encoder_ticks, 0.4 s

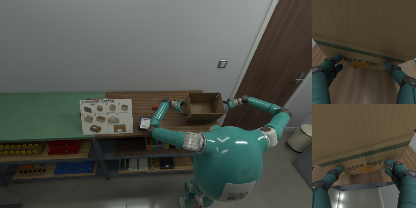R joints 70 74 -69 92 137 -45 6, 523 -183 126, 20 77 -61, 97 -6 23, 99, tips 0 -58 145, 12 58 147, -12 58 146. L joints 47 52 -25 94 99 -67 28, 523 142 123, 20 -77 -61, -97 -7 -23, 100, tips 0 59 145, 12 -60 146, -12 -58 146. Torso joints 482. Base. Camera -544 535 1135, 75 -9 -66, -8 -100 4
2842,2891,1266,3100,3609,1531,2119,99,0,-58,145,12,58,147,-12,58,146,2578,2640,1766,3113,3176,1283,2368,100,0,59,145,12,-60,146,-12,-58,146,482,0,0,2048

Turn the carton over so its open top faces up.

2857,2804,1250,2949,3675,1381,2190,85,0,-52,147,12,58,147,-12,58,147,2634,2589,1729,2966,3258,1175,2405,99,0,60,146,12,-52,147,-12,-58,146,482,0,0,2048
